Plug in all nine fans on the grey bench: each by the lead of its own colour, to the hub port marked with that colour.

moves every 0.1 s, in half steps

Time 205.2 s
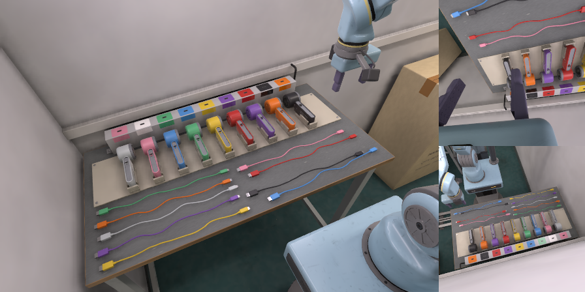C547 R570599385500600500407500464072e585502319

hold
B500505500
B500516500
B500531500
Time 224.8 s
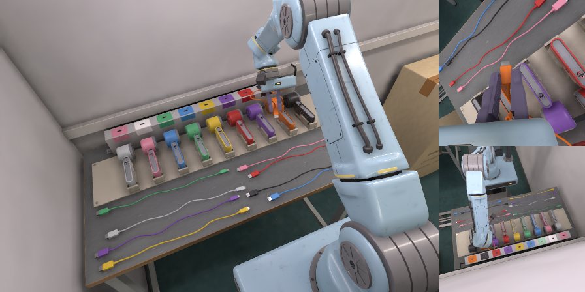C547 R535628404514579440402520504015e538545366

R529470598540472494500
R526478595544470500500
R526484590546470505500
R523490585546472510500
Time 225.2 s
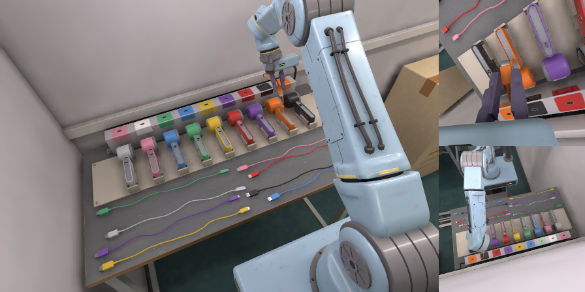C547 R541623424523593472403521489015e539543365

R521496580548474515500
R519500574548476519500
R520502573549478522500
R519506570547480523500
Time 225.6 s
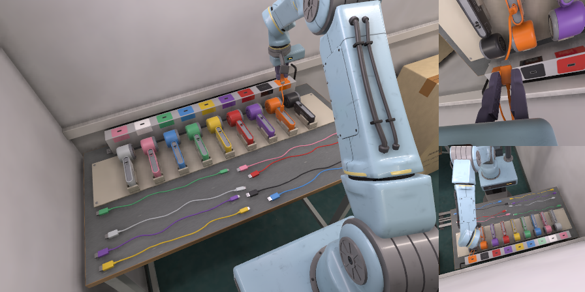C547 R546623440511599510403513478015e547538362

R517506569546480525500
R518506567546482525500
R521508566545484527500
R518516563541486527500
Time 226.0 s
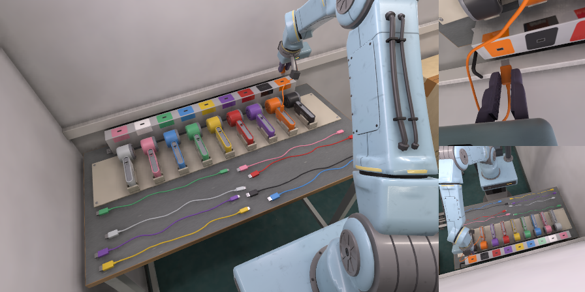C547 R549624455489590541406504467015e561538363

R517532551534490522500
R511544534524492515500
R505540518514496508500
R503528508
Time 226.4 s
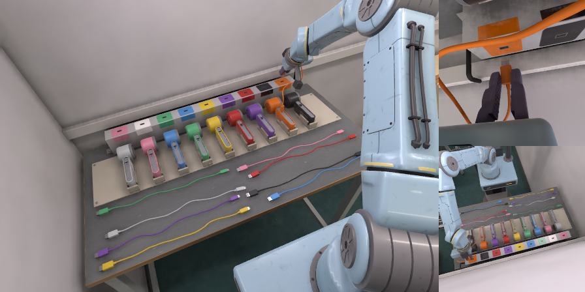C547 R552632461479582553407500463015e574546367

R498512499501500503500
hold
hold
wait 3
R502502501
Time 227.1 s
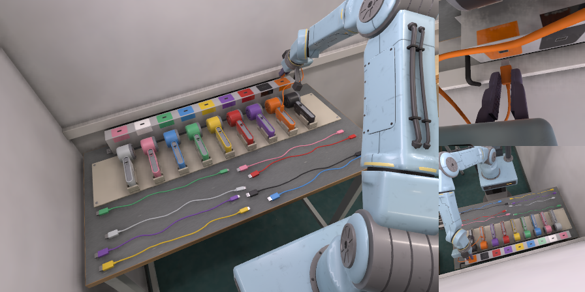C547 R551633461478582554407500463015e575547367

hold
hold
hold
R499508502501500498500
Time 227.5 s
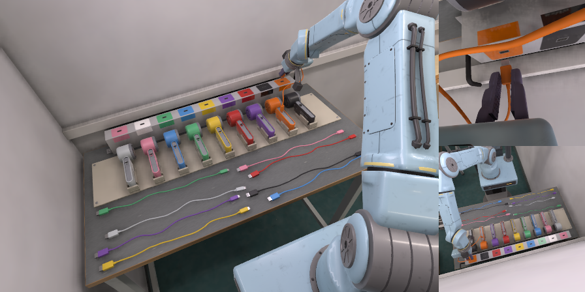C547 R552634461478582554407500463015e575547367

R499516502499500497500
R499516502
R500510500
R500508500
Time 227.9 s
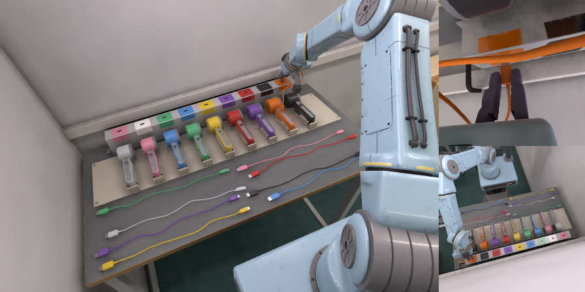C547 R552636462479582553407500463015e574548368

R500510500
R500518500
R500528500
R500538500496500498500
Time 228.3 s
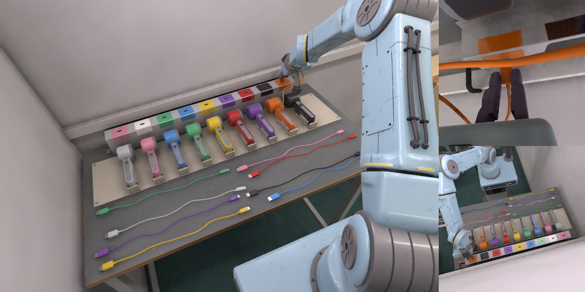C547 R552637462479581555407501463015e575549369

R500544500492500499500
R500546500494500499500
R498542499497500501500
R500530500
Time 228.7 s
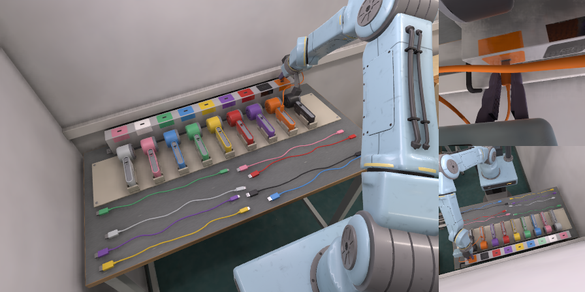C547 R552637462479579557407502463015e575549368

R498516499489498500500
R500514500
hold
hold
